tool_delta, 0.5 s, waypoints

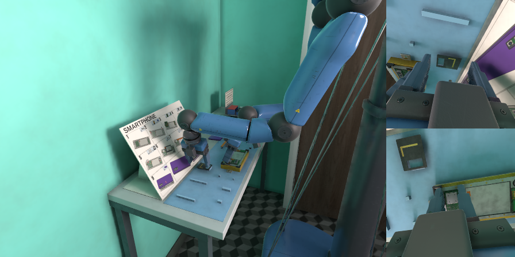R 129 485 869, -33 93 16, 44 0 90, 27. L 0 463 807, 15 94 30, -90 0 44, 70. Base. Camera 1309, -2 36 93, 100 5 0

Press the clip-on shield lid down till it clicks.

R503500496500500501480 L500500500 B500500500
